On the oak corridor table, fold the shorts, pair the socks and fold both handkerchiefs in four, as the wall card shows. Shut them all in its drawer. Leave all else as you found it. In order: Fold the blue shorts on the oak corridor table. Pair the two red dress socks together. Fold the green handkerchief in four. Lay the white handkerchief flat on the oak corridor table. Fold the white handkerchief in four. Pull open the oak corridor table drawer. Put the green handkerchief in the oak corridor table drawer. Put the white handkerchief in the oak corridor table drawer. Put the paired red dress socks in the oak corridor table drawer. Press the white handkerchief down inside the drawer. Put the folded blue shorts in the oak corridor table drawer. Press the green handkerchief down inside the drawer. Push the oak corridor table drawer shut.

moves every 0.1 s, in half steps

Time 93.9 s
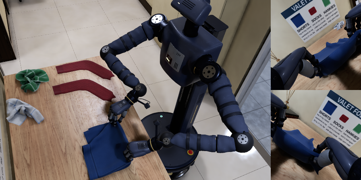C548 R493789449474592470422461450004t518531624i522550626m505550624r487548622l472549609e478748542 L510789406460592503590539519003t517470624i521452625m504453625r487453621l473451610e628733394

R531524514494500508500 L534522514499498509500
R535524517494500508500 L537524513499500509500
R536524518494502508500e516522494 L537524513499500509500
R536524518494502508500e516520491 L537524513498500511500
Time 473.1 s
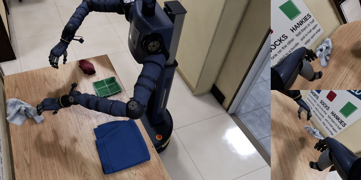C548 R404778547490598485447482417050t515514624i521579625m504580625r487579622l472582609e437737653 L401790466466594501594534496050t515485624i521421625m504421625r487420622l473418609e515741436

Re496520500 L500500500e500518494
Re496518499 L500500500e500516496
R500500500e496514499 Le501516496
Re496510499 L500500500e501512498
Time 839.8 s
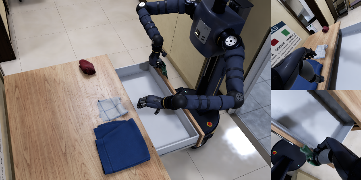C548 R561805581560576525429565471000t514538625i520552626m503552626r488547621l473549609e530742654 L537779469477597512586526456080t515501624i521406625m504406626r488405621l473406607e644749465

R441570476
R452580481e507530481
R459588484e508532479
R463590484
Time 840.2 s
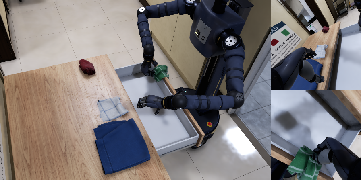C548 R550822576560576525429565471000t514538625i520552626m503552626r488547621l473549609e531748650 L537779469477597512586526456080t515501624i521406625m504406626r488405621l473406607e644749465

R463590484
R458582482498500504500
R444568477496500507500
R432552471496500509500
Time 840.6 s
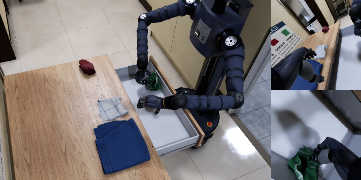C548 R540839572558577524428563470000t514538625i520552626m503552626r488547621l473549609e534756643 L537779469477597512586526456080t515501624i521406625m504406626r488405621l473406607e644749465

R428532469496500509500
R434518472496500509500e504500464
R449506477496500507500
R463500484497500505500
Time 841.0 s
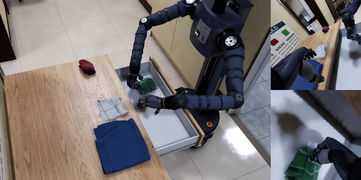C548 R526844566554581523425559469000t514538625i520552626m503552626r488547621l473549609e535758636 L537779469477597512586526456080t515501624i521406625m504406626r488405621l473406607e644749465

R479500492
R493500496
hold
hold
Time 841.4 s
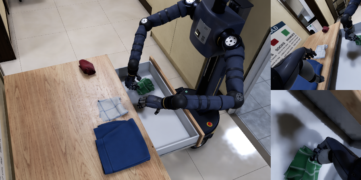C548 R524844565553582522425558468000t514538625i520552626m503552626r488547621l473549609e536758634 L537779469477597512586526456080t515501624i521406625m504406626r488405621l473406607e644749465

R500496500t505532485i499481492m501491495r500502501l499501500
R500494500t503516493i500495497m501500497r499509501l499505500
R500494500t502497498i501509499m501511499r500515501l499514501
R498494504499500502500t501489499i501514499m501514500r500516500l500518500
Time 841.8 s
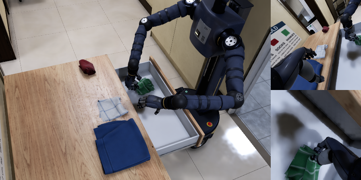C548 R524843565553582522425557468004t515539623i521556625m504558625r487558622l472559610e535757635 L537779469477597512586526456080t515501624i521406625m504406626r488405621l473406607e644749465

R486494511497500505500t501486500i500514499m501513500l501513500
R474492521495500511500t500490501i500508500m500506500r500506499
R463488531493500519500t500497501i500502500m500501500l500502500
R457482537490500526500r500501500
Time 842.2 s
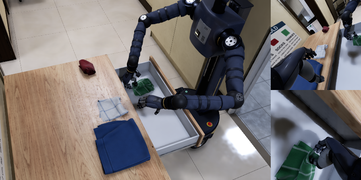C548 R517841570544588519419548466026t515526624i521567625m504567625r487567621l472568610e534755641 L537779469477597512586526456080t515501624i521406625m504406626r488405621l473406607e644749465

R462468533486496529500
R473454524485492531500
R481440515486490529500e489462555
R487432514487490527500
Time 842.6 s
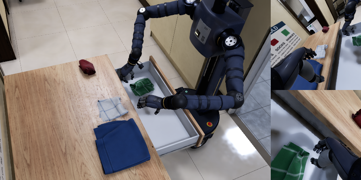C548 R511831574523597510413525457025t515527625i521567625m504567625r487567622l472568610e532749654 L537779469477597512586526456080t515501624i521406625m504406626r488405621l473406607e644750465

R489430517488490525500
R493434523489488519500
R496436527490488515500
R496434527490488515500
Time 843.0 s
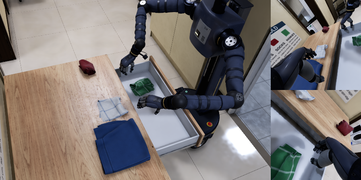C548 R509817579507600504415508449025t515527625i521567625m504567625r487567622l472568610e532743666 L537779469477597512586526456080t515501624i521406625m504406626r488405621l473406607e643750465

R499436529490488515500e509464555
R501436530490488515500
R504442529492490512500
R505450527493492510500
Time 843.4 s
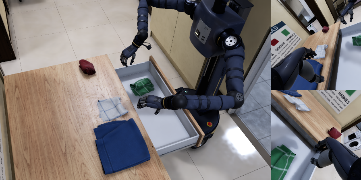C548 R509804585497600497419496442025t515527625i521567625m504567625r487567622l472568610e534736678 L537779469477597512586526456080t515501624i521406625m504406626r488405621l473406607e644749465

R503460521494492508500
R502472514496494507500
R503486508
R501496503
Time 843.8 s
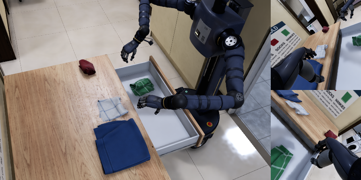C548 R509799588492600495421491439025t515527625i521567625m504567625r487567622l472568610e537734684 L537779469477597512586526456080t515501624i521406625m504406626r488405621l473406607e644749465

hold
hold
R502504501498498499500t500506499i500497500m500496500r500496500l500495500 L502506523t500495500i500506500m500504500r500505500l500504502
R504506500497498501500i500496500m500495500r500495500l500494500 L503514548501500503500t500494500m500505500r500506500l500505502
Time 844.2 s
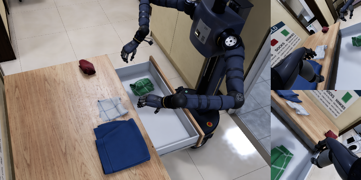C548 R509799587493600494422491439020t515530624i521565625m504565625r487565622l472566610e537734684 L537780472477597512586526455075t515498624i521409625m504408626r488408621l473408608e644750465

R506510501499496502500t500506500m500495500r500495500l500494500 L502522570t500494500i500506500m500505500r500506500
R509514500498494504500i500496500m500495500r500495500l501494500 L503526581501500503500t500494500i500506500m500505500r500505500l500506501
R508516497496494503500t500503500i500496500m500495500r500495500l500494500 L500532587503500504500t500494500i500506500m500505500r500505500l500504500
R509518495496494503500t500504500i500496500m500495500r500495500l500494500 L500534587503500504500t500495500i500506500m500505500r500505500l500503500e507512504
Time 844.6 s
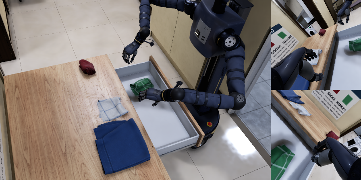C548 R511802587491599492424488436010t515534624i521560625m504558625r487558622l472558610e538736685 L537786489474596513585529456060t515491624i521417625m504414626r488415621l473415609e647753466

R510518494496494503500t500505500i500496500m500495500r500494500l500494499 L498536586503500504500t500495500i500506500m500505500r500505500l500503500
R511520492496496503500i500496500m500495500r500494500 L498536581502500505500t500496500i500505500m500505500r500505500l500504500
R512522490498496504500t500505500i500496500m500495500r500495500 L495540582t500496500i500505500m500505500r500505500
R512522488498494504500t500505500i500496500m500496500l500499500 L493542579503500504500t500496500i500505500m500505500r500505500l499503500
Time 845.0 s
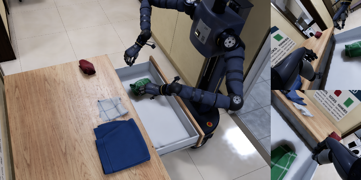C548 R513807585489599490427485433000t515540625i521555625m504552626r487552622l472553609e538739685 L536794507472595514584531456049t515486624i521423625m504420626r488421621l473419609e646757467

R512524488496494503500i500495500 L489544577503500504500t500496500i500504500m500505499r500505500l499504500
R511524487496494503500 L488542574t500496500i500505500m500506499r500505500
R511524486496494503500t500509497i499496499m500497499e498512490 L484544574501500503500t500496500i500504500m500505500r500505500l500504500
R515524483496494503500t502519492i499491496m500495497 L481546575t500496500i500504500m500504500r500505500l500504500
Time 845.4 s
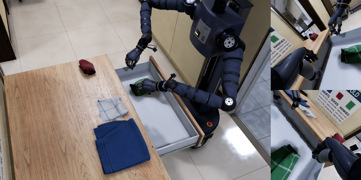C548 R516812582487598487430482430000t515543624i521553626m504550625r487551622l472553609e538743683 L533803523470594516584534457038t515481624i521429625m504427625r488427621l472424609e641765472

R518526477496492503500t502521491i499490495 L479550579t500496500i500504500m500504500r500504500l500504500
R522530468496492503500t501512495i500494497m500497498 L478552583t500496500i500504500m500505500r500504500l500504500
R522530464496492505500t500502499i500499499m501500500 L476556582t500496500i500504500r500504500l500505500
R523532462496492505500t500501499 L475558579t500496500i500504500m500504500r500504500l500505500
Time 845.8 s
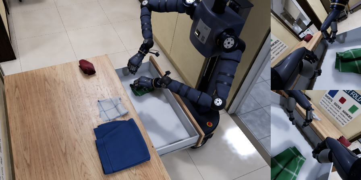C548 R520818575486598484435478427000t515544624i522554625m504550625r487551622l472553609e538749678 L528815541470594516584534457029t515477624i521434625m504432625r488432621l472429609e634777483

R522534464496492505500 L477562571t500496500i500504500m500505500r499504500l500505500
R520538468496492503500 L482564560t500496500i500504500r499504500l500505500
R515540478496492503500i500498500e505528480 L487568540t500496500i500504500m500505500r500504500l500506500
R509544486496492503500e506526487 L492570525t500496500i500504500m500505500r500505500l500506500
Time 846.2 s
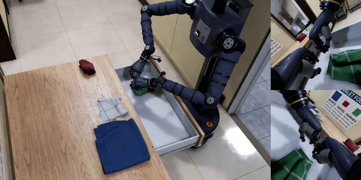C548 R524826569485597480440475424000t515544623i522554626m505550625r487551622l472553609e538756673 L525829552470594516584534457019t515472624i521439625m504438625r487437621l472436610e629786494

R503546495e511528492 L497570512t500496500i500504500m500505500r500505500l500506500
R501546498e512528493 L501566503t500496500i500505500m500505500r500505500l500506500
R500538500e510522494 L501552498t500496500i500505500m500505500r500505500l500506500
R502530501499500502500e507518495 L500538500t499496500i500505500m500505500r500505500l500506500
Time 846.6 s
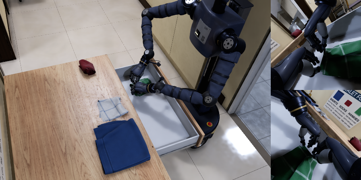C548 R524835568485597480441474423000t515544623i522554626m505550625r487551622l472553609e541761671 L524842553470594516584534457008t516467624i521444625m504444625r487444621l472444610e628789499

Ri499498499 L500520500t499495500i500505500m500505500r500505500
R500504500t501509498i499495498m500497499r500496500l500496500 Lt500495500i500505500m500505500r500505500
Rt502520492i499489495m500493497 Lt500495500r500503500
Rt504530484i499483492m500491495 Lt500495500
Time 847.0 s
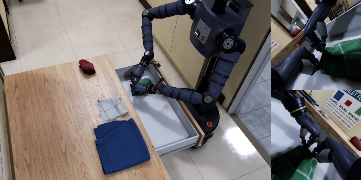C548 R524837568484597479441474423000t515546623i522553625m504549625r487548622l472549609e541763671 L525843553470594516584534457000t515462624i521449626m504450625r487449622l472447610e628789499

Rt504529484 Lt500495500
Rm501492496 Lt500496499i499503499m500501500
Rt503511493i495494497m501496498 Lt502486495i499508497m500503498
Rt503507496i496496498 Lt501488495i499507497
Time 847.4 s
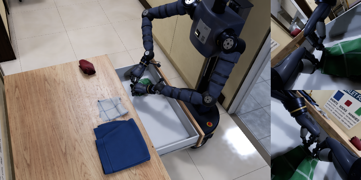C548 R524837568484597479441474423000t515565614i522545622m504544622r487547622l472549609e541763671 L525843553470594515584534457000t515458624i521449626m504451625r487449622l472447610e628789499

Ri497495498 Lt501495498i500504498m500501499
R502500501i498492496 Lt501498499i499503499
R504504506 L500506500i500502499
R507508512 L500512500
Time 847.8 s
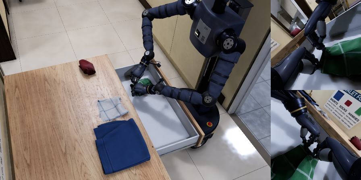C548 R524837569484597479442474423000t514565614i521546622m504543622r487547622l472549609e541763671 L525844553470594515584534457000t515459624i521449626m504451625r487449622l472447610e628789499

R506510510 L499514502
R503510504 L500512500
R500508500 Lt501493498i499507498m500503500r500504500l500504500
R500506500 Lt502482493i498514495m501506498
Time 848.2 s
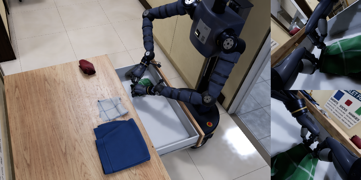C548 R525839570484597479442474423000t514565614i521546622m504543622r487547622l472549609e542764672 L525846553470594515584534457000t515458624i522449626m504451625r487451622l472449610e628790500

R497508505500502500500 Lt504472486i497520492m501509496
R495512511500504500500 Lt504471485i497520491
R493514514500506500500
R493514514 Lm500508495
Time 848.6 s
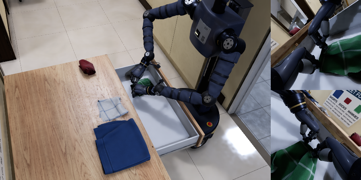C548 R524841572484597480439474425000t514565614i521546622m504543622r487547622l472549609e543765673 L525846553470594515584534457000t513456623i522453625m504452625r487453622l472451610e628790500

R489512517500506500500
R489512519501508498500
R488512521501510498500 Lt506473486m502508496
R488510521503510499500
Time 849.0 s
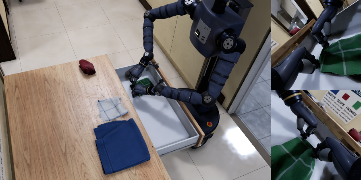C548 R521844577483597481435475429000t514565614i521546622m504543622r487547622l472549609e545766675 L525846553470594515584534457000t513455623i522453625m502453624r487453622l472451610e628790500

R491506514503506499500
hold
hold
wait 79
L500502500
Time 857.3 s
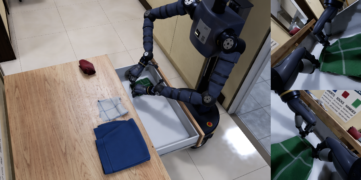C548 R520844578483597482433476429000t514565614i521546622m504543622r487547622l472549609e545766675 L525846553470594515584534457000t512454622i522453625m502453625r487453622l472451610e628790500

R499500502 L500504500
R496500507
R492502512
R489502514
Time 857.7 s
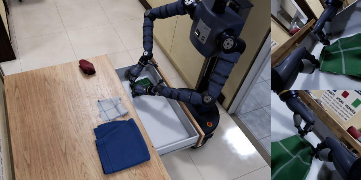C548 R519845579483597482433476429000t514565614i521546622m504543622r487547622l472549609e545766676 L524847553470594515584534457000t512454622i522453625m502453625r487453622l472451610e628790500

R486502515
R486502515
R485502517e496490507
R485504517
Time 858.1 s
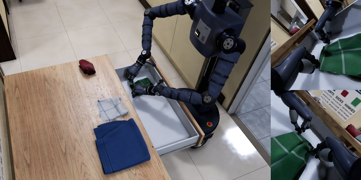C548 R516845583483597482433476429000t514565614i521546622m504543622r487547622l472549609e545765678 L525847553470594515584534457000t512454622i522453625m502453625r487453622l472451610e628790500

R486504515
R490502511
R494502508t504504498i499493497m501500500r500504500l500504500
Rt502496503i500498498m500502501
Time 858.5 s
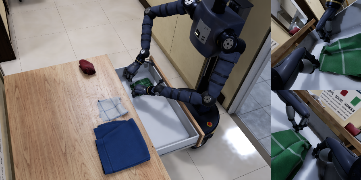C548 R514846585483597482433476429000t515565615i522546623m505544622r487549622l472551609e546764680 L525847553470594515584534457000t512454622i522453625m502453625r487453622l472451610e628790500

Rt500489507i501502499m499504501
Rt498481510i501506500m499507502
hold
R500498500t498481509m499506503
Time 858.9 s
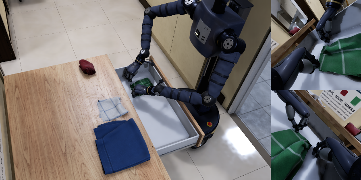C548 R514846585483597482433476429000t514565617i523549621m504545621r487551622l472553609e546764680 L525847553470594515584534457000t512454622i522453625m502453625r487453622l472451610e628790500

R497490496504504495500t498480508i501505501
R494480490510510489500t498479507i501504500
R493472483515514483500t497480507i502504500m499505502
R494470481519516480500t497482506
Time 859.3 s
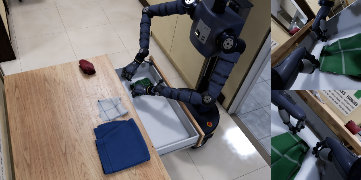C548 R513842583491599491426487434000t514561618i524549620m504546622r487551622l472553609e541759676 L524847553470594515584534457000t512454622i522453625m502453625r487453622l472451610e628790500

R491474482519518478500
R494480481518518477500
R494486479519516476500t496485506i502504502e473468447
R496488480517516475500e475470446
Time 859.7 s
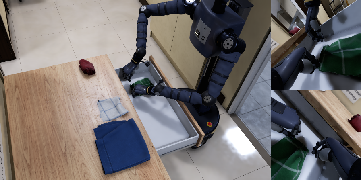C548 R512838580508600504418509443000t515559619i525550621m504546622r487551622l472553609e535753666 L525847553470594515584534457000t512454622i522453625m502453625r487453622l472451610e628790500

R495488478515516474500
R497492479515516474500
R496492476515516474500
R498494477515514474500t495487504
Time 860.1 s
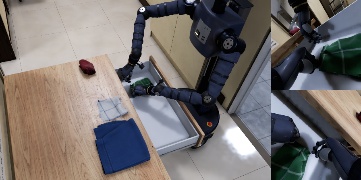C548 R512836575528595513416531455000t515558620i525551621m504546622r487551622l472553609e532749655 L524847553470594515584534457000t512454622i522453625m502453625r487453622l472451610e628790500

R500496478514514476500i502503501
R501498480512512479500
R501500485509508486500
R501500489507506490500
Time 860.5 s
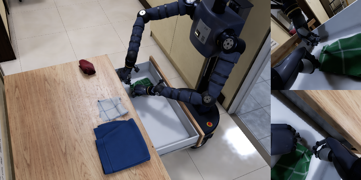C548 R513836572542589518418545465000t515557620i526552621m504546622r487551622l472553609e531749645 L525847553470594515584534457000t512454622i522453625m502453625r487453622l472451610e628790500

hold
R501500498t495488504
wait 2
Rt498493503i502509503m499504501
Rt519497501i504522504m498520508r499506502l500501501
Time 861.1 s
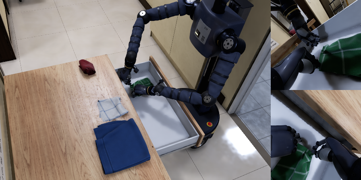C548 R513836571543588518419547466000t515557621i527554622m504546621r487551622l472553609e531750644 L525847553470594515584534457000t512454622i522453625m502453625r487453622l472451610e628790500

Rt536512489i505553499m495553510r497532505l496509502
Rt540529473i506572482m496585493r495565496l487536499
Rt523541461i503562475m500580477r496579477l486555486
Rt504535464i499535477m505549476r499559472l493555476
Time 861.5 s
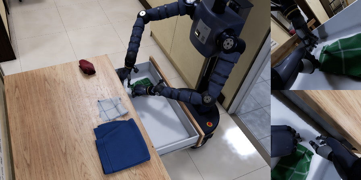C548 R513836571543588518418547466034t558580598i534629611m499631621r482614620l460587609e531750644 L524847553470594515584534457000t512454622i522453625m502453625r487453622l472451610e628790500

Rt497521477i496513488m505518486l499532480
Rt499508489i495500500m503503497l501511492
Rt501495504i492480515m501479513r500493506l501501499
Rt496479512i489449525m500432516r502455521l502482511
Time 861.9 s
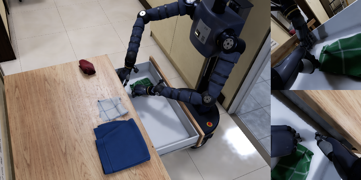C548 R513836571543588518418547466023t556600576i528632609m504643612r483641601l459618590e531750644 L525847553470594515584534457000t512454622i522453625m502453625r487453622l472451610e628790500

Rt485465513i490426518m502404483r505412504l511440509
Rt472456502i494440505m502423456r507412465l517424480
Rt473465494i499465496m503465456r506446450l514444462
Rt480477493i500487497l509480463
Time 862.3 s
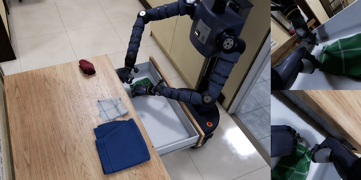C548 R513836571543588518418547466000t532556586i518551626m506544584r490542581l475540578e531750644 L525847553470594515584534457000t512454622i522453625m502453625r487453622l472451610e628790500

Rt490489496i500498499m500498493l503498483
Rt491493496m500500495r500500494l501501493
R501504498t493496497i500503500
R503510495501500498500i500502500
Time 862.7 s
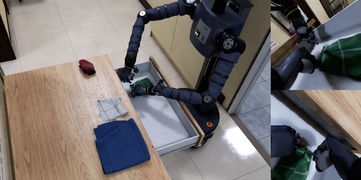C548 R513836571543588518418547466000t522543583i518546624m506543575r490540567l477539560e531750643 L525847553470594515584534457000t512454622i522453625m502453625r487453622l472451610e628790500

R504518491502500496500t499500498
R505524489502500496500i500502501
R505528489502500496500
R504528491503500495500t500501498
